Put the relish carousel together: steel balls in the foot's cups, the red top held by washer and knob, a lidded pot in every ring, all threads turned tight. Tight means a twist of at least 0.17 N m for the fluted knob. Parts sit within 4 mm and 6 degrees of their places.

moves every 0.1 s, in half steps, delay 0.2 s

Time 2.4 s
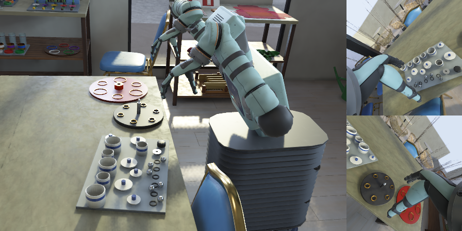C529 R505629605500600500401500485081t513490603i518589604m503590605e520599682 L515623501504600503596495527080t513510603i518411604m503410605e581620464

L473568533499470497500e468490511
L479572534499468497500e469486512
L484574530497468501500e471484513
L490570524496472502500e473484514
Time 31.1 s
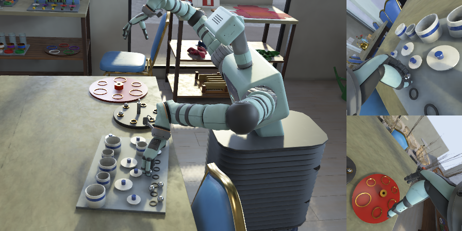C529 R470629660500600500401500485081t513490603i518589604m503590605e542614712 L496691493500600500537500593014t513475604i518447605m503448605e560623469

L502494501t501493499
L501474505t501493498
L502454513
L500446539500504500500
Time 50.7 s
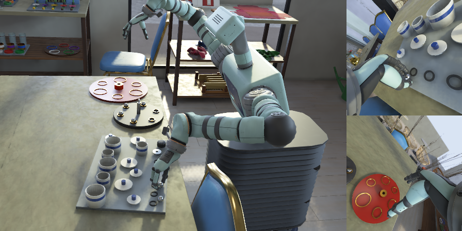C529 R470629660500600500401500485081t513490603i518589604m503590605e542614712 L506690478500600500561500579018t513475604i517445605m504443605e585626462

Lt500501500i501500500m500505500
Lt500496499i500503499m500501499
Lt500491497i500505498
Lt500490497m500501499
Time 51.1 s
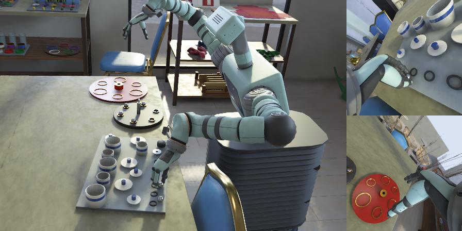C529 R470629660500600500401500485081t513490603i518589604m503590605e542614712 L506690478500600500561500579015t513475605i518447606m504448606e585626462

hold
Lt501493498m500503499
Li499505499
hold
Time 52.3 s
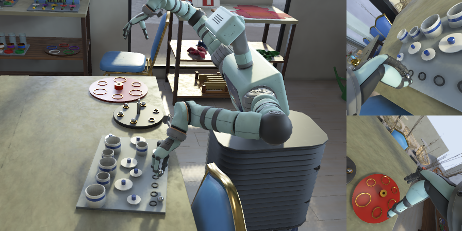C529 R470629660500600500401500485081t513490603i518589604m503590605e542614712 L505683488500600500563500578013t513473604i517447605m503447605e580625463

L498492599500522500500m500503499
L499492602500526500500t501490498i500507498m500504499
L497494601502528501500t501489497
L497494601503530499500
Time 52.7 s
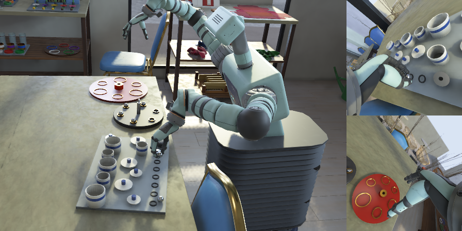C529 R470629660500600500401500485081t513490603i518589604m503590605e542614712 L504682510500600499574501568013t513473604i518448605m503447605e566625467

L497492601501530498500
L498492599502530501500
L498492599502532501500
L498494599502532501500
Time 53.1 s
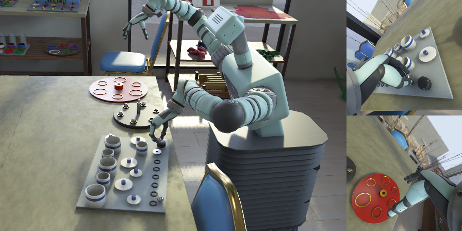C529 R470629660500600500401500485081t513490603i518589604m503590605e542614712 L502681533500600499587500549013t513473604i518448605m503447605e549624475

L497494601502532501500
L497492601503530499500
L498492599503528499500
L497492598502528501500
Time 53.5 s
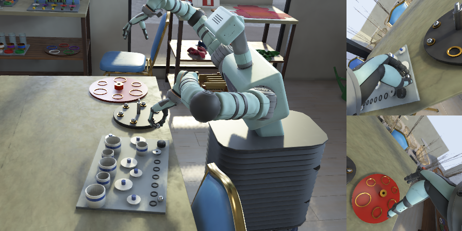C529 R470629660500600500401500485081t513490603i518589604m503590605e542614712 L501680555499600499596501527013t513473604i518448605m503447605e534624489

L497494598502526501500
L498494599502524501500
L497492598502520501500
L496496591502516501500
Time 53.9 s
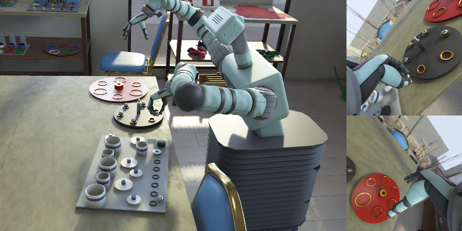C529 R470629660500600500401500485081t513490603i518589604m503590605e542614712 L500679578500600499600500506013t513473604i518448605m503447605e524625505

L498504581502512501500
L498516553
L499524525
L500514507
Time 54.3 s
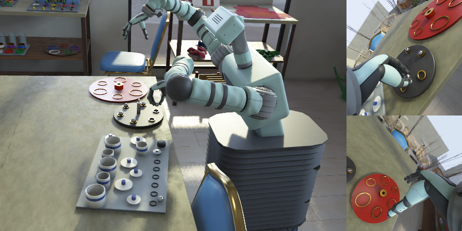C529 R470629660500600500401500485081t513490603i518589604m503590605e542613712 L499679599500600499600500493013t513473604i518448605m503447605e518627523

L501502498
hold
hold
hold
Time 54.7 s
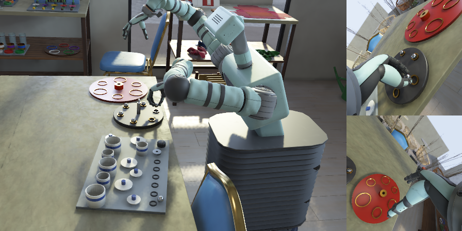C529 R470629660500600500401500485081t513490603i518589604m503590605e542613712 L498683602500600500600500493013t513473604i518448605m503447605e517629527

hold
hold
L502496497
hold
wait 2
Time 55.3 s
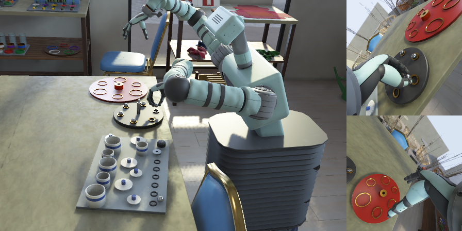C529 R470629660500600500401500485081t513490603i518589604m503590605e542613712 L498683602499600500600501493013t513473604i518448605m503447605e517629526

L503508499
L505520499t501490497i499507498m501505498
L505522499
L503520499t501493498i500506498m500503498
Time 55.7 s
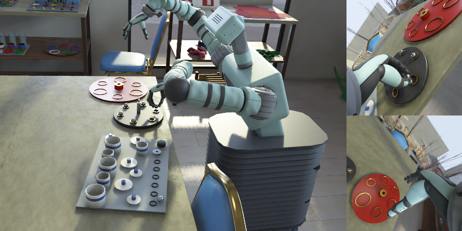C529 R470629660500600500401500485081t513490603i518589604m503590605e542613712 L498685602499600500600501493013t513473604i518448605m503447605e517630526

L501510498t500497499i500502499m500501499
L501502498t500501500i500499500m500499500
Lt500501500i500498500m500498501
Lt500501500i500498500m500498500
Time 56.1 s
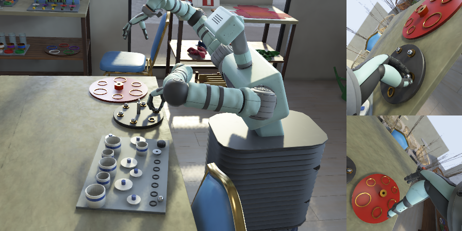C529 R470629660500600500401500485081t513490603i518589604m503590605e542613712 L498689602500600500600500493014t513474605i518448605m504447605e516633527

Lt500502500i500497500m500497500
Lt500506500i500495500m500493500
Lt500507500i500493500m500491500
L504496498t500506500
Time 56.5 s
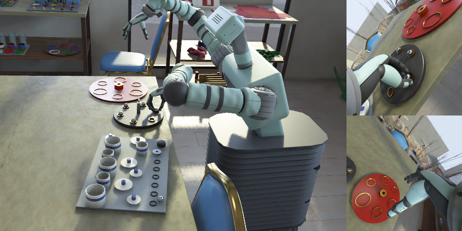C529 R470629660500600500401500485081t513490603i518589604m503590605e542613712 L498689602499600500600501493019t512476605i518445605m504445605e516633527

Lm500498500
L502488497m500501500
L502466492
L503448476
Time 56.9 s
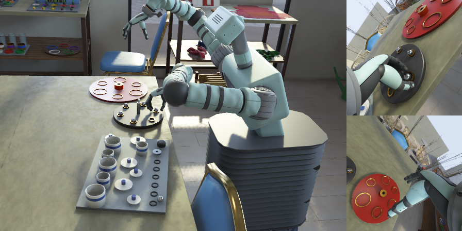C529 R470629660500600500401500485081t513490603i518589604m503590605e542613712 L498689602499600500600501493032t512482605i518439605m504437605e516633526

L505448445500496500500
L506458417500492500500
L506474401501488498500e528492412
L506486394499482497500e533498410
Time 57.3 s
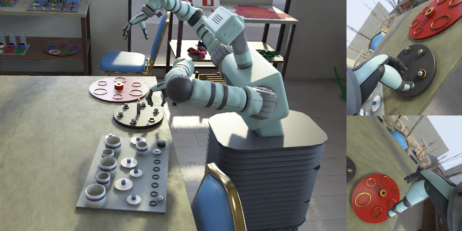C529 R470629660500600500401500485081t513490603i518589604m503590605e542613712 L499679593499600500600501495032t512483605i518438605m504438605e519627520

L506492394498478499500
L506494394498478499500
L506496394498476499500
L506496394498474499500
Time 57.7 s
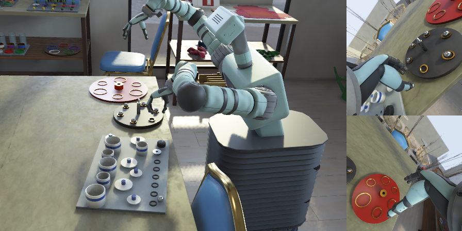C529 R470629660500600500401500485081t513490603i518589604m503590605e542613712 L500676571500600500600500508032t512483605i518438605m504438605e527624500

L507496392498472499500
L507494392498470499500
L506494394500470500500
L506496394500470500500
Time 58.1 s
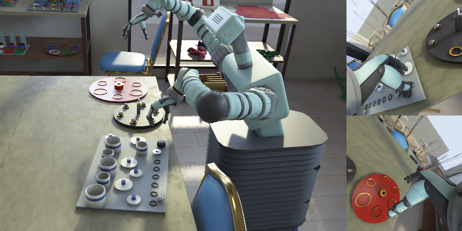C529 R470629660500600500401500485081t513490603i518589604m503590605e542613712 L502676547500600500596500528032t512483605i518438605m504438605e541622483

L504494393498470499500
L506494394498470499500
L506494394497470501500
L505494395497472501500
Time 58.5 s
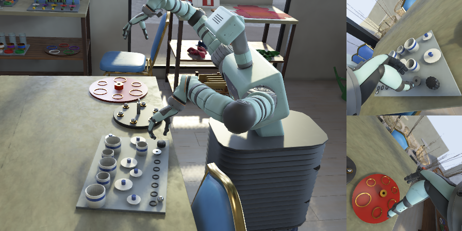C529 R470629660500600500401500485081t513490603i518589604m503590605e542613712 L503675523500600501587499549032t512483605i518438605m504438605e558623470

L505494395498472499500
L506494394500474500500
L506494396500476500500
L506494396497476501500
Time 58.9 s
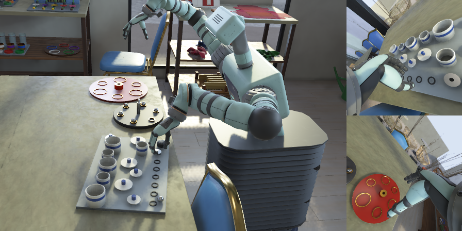C529 R470629660500600500401500485081t513490603i518589604m503590605e542613712 L504674500500600501575499567032t512483605i518438605m504438605e575623464

L505494395497480501500
L504496400500484500500
L506500405500486500500
L505508421497490501500
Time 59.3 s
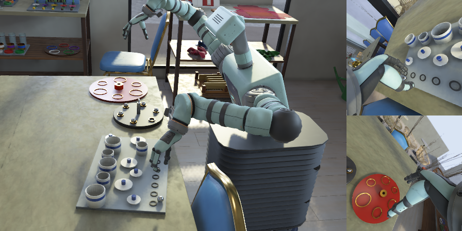C529 R470629660500600500401500485081t513490603i518589604m503590605e542613712 L505674476500600501563499578032t512483605i518438605m504438605e588623463

L504518451
L502522478
hold
L502500501
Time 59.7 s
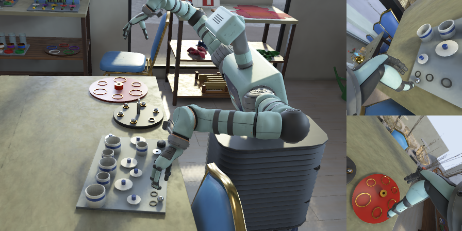C529 R470629660500600500401500485081t513490603i518589604m503590605e542613712 L506677462500600500558500581032t512483605i518438605m504438605e593623463

hold
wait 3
L501496503
hold
hold
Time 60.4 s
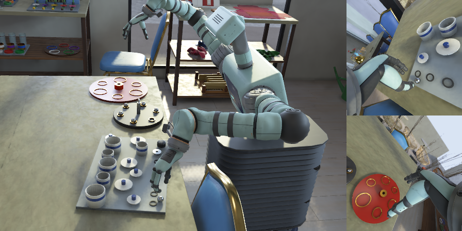C529 R470629660500600500401500485081t513490603i518589604m503590605e542613712 L506678461500600500558500581032t512483605i518438605m504438605e593623463

L502514501
L501532498
L501542498
L501544498t500497500i500502500m500502500
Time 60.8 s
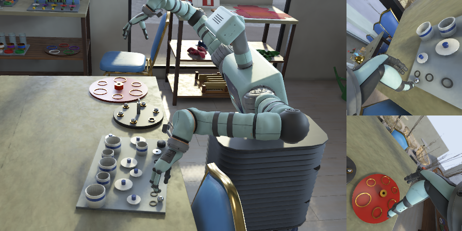C529 R470629660500600500401500485081t513490603i518589604m503590605e542613712 L506680462500600500558500581032t512483605i518438605m504438605e593623463

L502534501i500501500m500501500
L502520501t501493499i500504500m500502500
L503508499t500497500m500504500
L502500501t500497499m500501500
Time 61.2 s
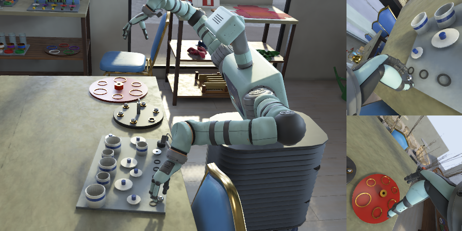C529 R470629660500600500401500485081t513490603i518589604m503590605e542613712 L506689461500600500558500581029t512481605i518440605m504439605e591625462

Lt500501500m500501500
Lt500499500i500501500
Lt500495499i500504499m500502499
Lt500497500i500504500m500504500
Lt500497500i500504500
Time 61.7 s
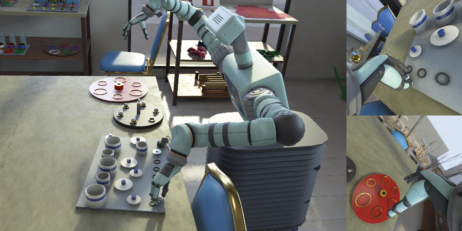C529 R470629660500600500401500485081t513490603i518589604m503590605e542613712 L506691461500600500558500581023t513477604i518443605m504442605e590625462

Li500503501m500504501
Lt500502500i500499500m500504500
Lm500505500
Lt500498500i500503499m500500499
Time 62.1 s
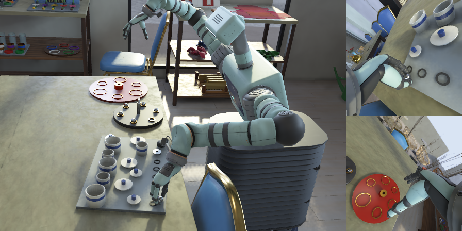C529 R470629660500600500401500485081t513490603i518589604m503590605e542613712 L506691461500600500558500581016t513474604i518446606m504446605e590625462

Lt500493499i500507499m500501499
Lt500495499i500505499m500500499
Lm500502499
Lt501495499i499504499
